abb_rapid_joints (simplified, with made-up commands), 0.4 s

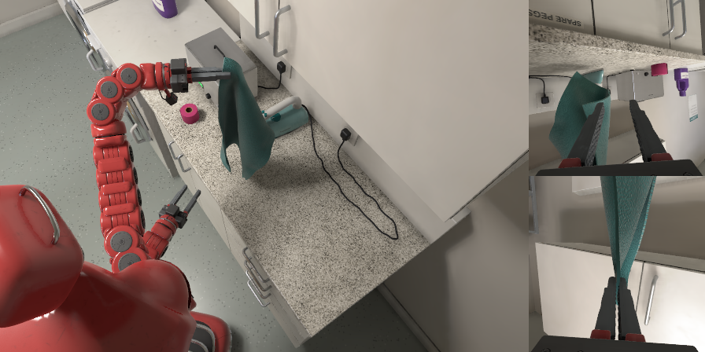R joints -51 34 14 7 -97 -31 54, 681 -198 552, 28 -96 -3, 96 28 0, 3. L joints -53 -3 -11 36 -50 -19 16, 534 -72 117, 95 -20 -24, 21 98 0, 40. Torso joints 700. Camera 14 -415 1290, 47 8 -88, 18 -98 0
T_ROB_R: MoveAbsJ [-50.6,33.9,13.8,6.6,-97.3,-31.3,53.5], v10, fine, tool0;
T_ROB_R: g_MoveTo 3.0;
T_ROB_L: MoveAbsJ [-53.3,-2.6,-11.2,35.8,-50.2,-19.0,15.6], v10, fine, tool0;
T_ROB_L: g_MoveTo 39.8;
Set_torso [699.8];

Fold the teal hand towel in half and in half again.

T_ROB_R: MoveAbsJ [-50.4,34.0,13.7,6.5,-97.5,-31.3,53.8], v10, fine, tool0;
T_ROB_R: g_MoveTo 0.2;
